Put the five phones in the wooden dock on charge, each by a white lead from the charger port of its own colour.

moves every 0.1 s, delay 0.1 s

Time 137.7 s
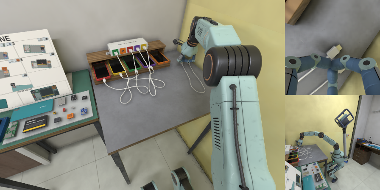C547 R564605433500593537586481548002t500489633i504502633m490506633e554542323 E478547

R500486500t500498499i505503499m499501499
R500482494t500496500i508505500m496502500
R501486486t500495500i509505500m495503500
R501492485t500496500
hold
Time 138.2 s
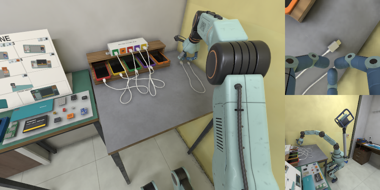C547 R565598428500593537586481548014t500484633i513507632m487508632e553536319 E478547

hold
R499501500500500500500
hold
hold
R499508506500497500500
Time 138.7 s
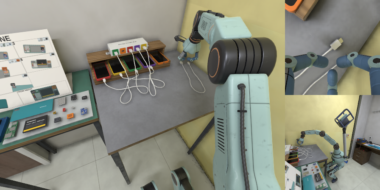C547 R565598428500593537586481548017t500483633i514508632m486508632e553536318 E478547

R498518511500494500500
R498524513500493501500
R498525512501494501500
R499521507501496500500
R499515502
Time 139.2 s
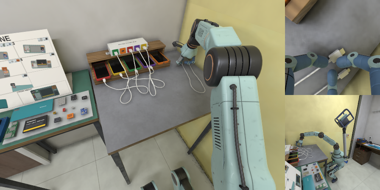C547 R563609433495593537580481557017t500483633i514508632m486508632e555543324 E478547

R500508500
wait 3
R500500500
R500502500
R500503500
R500500500
hold
hold
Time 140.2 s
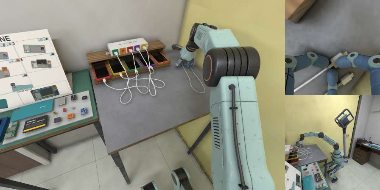C547 R563611433495593537580481557017t500484632i514508632m486508632e555544324 E478547

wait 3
R500502500t500505500i496498500m504498500
R500503500
R500504500t500505500
R500506500t500504500i496498501m504498500
R500507500t500499500m499500500
R500508500
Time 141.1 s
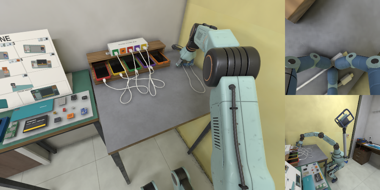C547 R563611434495592538580480557009t500488633i511507631m489507633e555543324 E478547

Ri497498502
R500508500
hold
Rt500501499i501501502m502499499
Rt500503498i499500500m504498497
Rt500504498m505497497
Rt500506497i495497498m508495495
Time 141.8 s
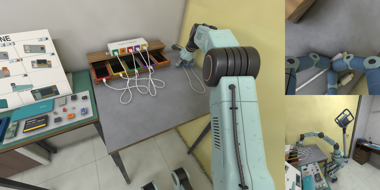C547 R563612434495592538580480557007t500488632i508504629m489507632e555543324 E478547

Rt500509495i491495496m512492492
R500506500t500508495i492495496m511493492
Rt500507496
R500503500i492495496m510494492
R500500500t500507495
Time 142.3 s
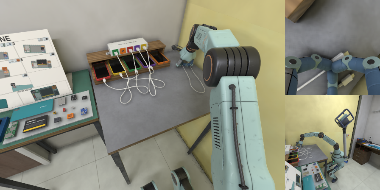C547 R563612433495592538580481557001t500491631i506503627m492505631e555543324 E478547

R500496500t500508495m511494492
R500492500
R500487500t500506497i495497498m507496495
R500483500m508495495
R500486500i494497497m508495494
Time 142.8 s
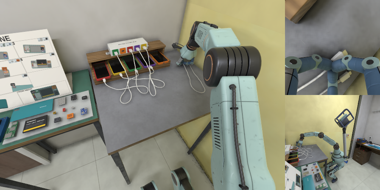C547 R563608433495593538580481557000t500491631i505503629m492505631e555543323 E478547

R500493500t500506496
hold
Ri494496496
hold
R498495498
R495485492501499500500
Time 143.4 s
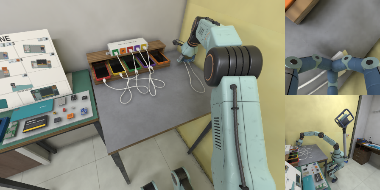C547 R563605433495593537580481557000t500491632i505503630m492505632e555542323 E478547

R491474485501498501500
R488464480501497501500
R483460477502496500500
R476460474502495500500
R469466472502495501500
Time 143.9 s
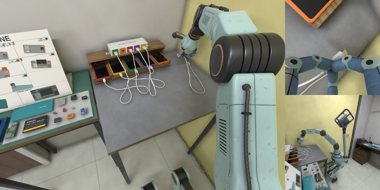C547 R556588423493591540577479560000t500491632i505503630m492505632e550527310 E478547

R462473472502496501500
R456480473502496501500
R452485474502496501500
R450489475502496501500
R449492475502496500500t500507496i493496496m509494493
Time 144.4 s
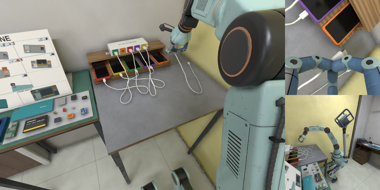C547 R533575409488589544572477565000t500491632i505503630m492505632e542515292 E478547

R448493477502496500500i494496496m508495494
R448494479502496501500
R449496483502496501500i493496496m509494493
R450497488501496501500
R452499496501496501500
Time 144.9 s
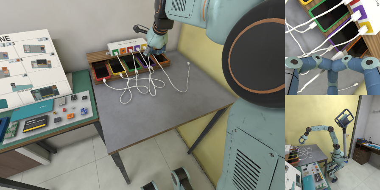C547 R504572397485587547567475569000t500492632i505503630m492505632e537512284 E478547

R456501505502497501500t500508495i492495495m510494492
R459504512502497500500i493496495
R463506516
R471509517501498501500t500508494i492495494
R479513516t500508495i493495495m510494492
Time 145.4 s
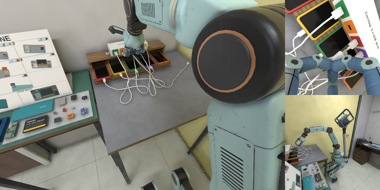C547 R481573402482586548564473572000t500492633i505503631m492505633e530518294 E478547

R487516514
R493516512
R497512508
R499505504i492495494
R500501501501500500500
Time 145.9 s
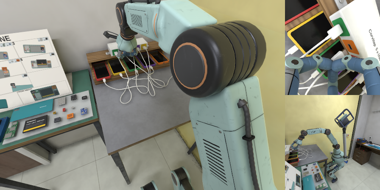C547 R476581408481586548564473572000t500492633i505503631m492505633e527523300 E478547

hold
hold
R499500501
R498499503
R498499504501501499500
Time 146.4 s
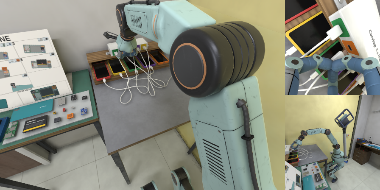C547 R476581408481585549563473572000t500492633i505504631m492505633e526523300 E478547

R498500504
R497500504
R498500505
R498500505
R498500505
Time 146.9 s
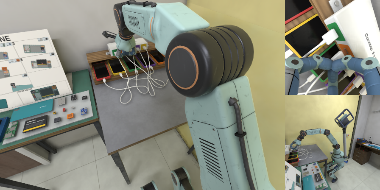C547 R474581411482585550564472571000t500492633i505503631m492505633e525526302 E478547

R498499505t500509494i491494494m511493491
Rt500510492i490494492m513492489
R500501501t500511492i489493491m514491488
hold
hold
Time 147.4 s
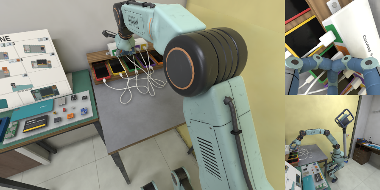C547 R474580412482585550564472571000t500492633i505503631m492505633e525526303 E478547

hold
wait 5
R499500504502500501500
R497500507504500501500
R496501510505500502500
R496502512504500502500
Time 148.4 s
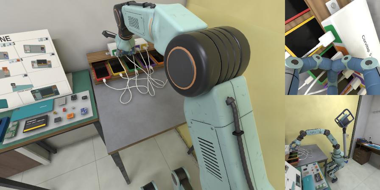C547 R473580413481583553564470570000t500492633i505503631m492504633e525525303 E478547

R496501512
R494501514
hold
R494501512
R497501505
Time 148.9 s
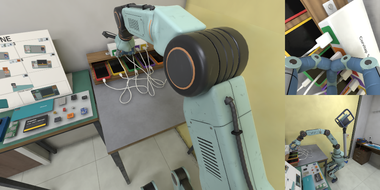C546 R473580414481582554564469570000t500490632i505502630m492503632e524526304 E478547

R500501499
R500501498
R500501499
Rt500511492i490494491m513493489
Rt500508494i492495494m511494492
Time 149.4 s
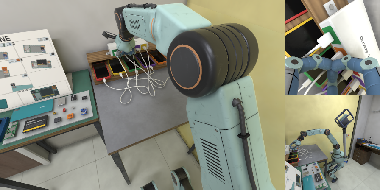C547 R474580413480581555565469570000t500492633i505503631m492505633e526524301 E478547

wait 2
Rt500507495i494496495m509495493
Rt500500497i501500498m502498496
Rt500494499i507504501m496502499
Rt500492499i509505501m494503499
Rm494504500
Rm496502501
